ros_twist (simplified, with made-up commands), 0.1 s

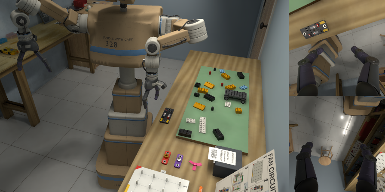R 405 -371 348, 0 0 -100, 0 100 0, 126, tips 0 -74 146, 0 74 147. L 344 179 150, 0 -1 -100, 86 -51 1, 76, tips 0 48 146, 0 -45 147. Base. Camera 1368 243 892, -82 -8 -57, -10 100 0

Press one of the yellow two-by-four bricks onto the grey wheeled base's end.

right_twist: {linear: {x: -0.001, y: 0.003, z: 0.001}, angular: {x: 0.00, y: 0.00, z: 0.00}}
right_gripper: {position: 0.126}
right_thumb: {thumb_x: 0.000, thumb_y: 0.000, thumb_z: 0.000}
right_index: {index_x: 0.000, index_y: 0.000, index_z: 0.000}
left_twist: {linear: {x: -0.126, y: 0.236, z: -0.051}, angular: {x: 0.03, y: 0.00, z: 1.21}}
left_gripper: {position: 0.071}
left_thumb: {thumb_x: 0.000, thumb_y: 0.000, thumb_z: 0.000}
left_index: {index_x: 0.000, index_y: -0.108, index_z: 0.010}
cmd_vel: {linear: {x: 0.000, y: 0.000}, angular: {z: 0.00}}
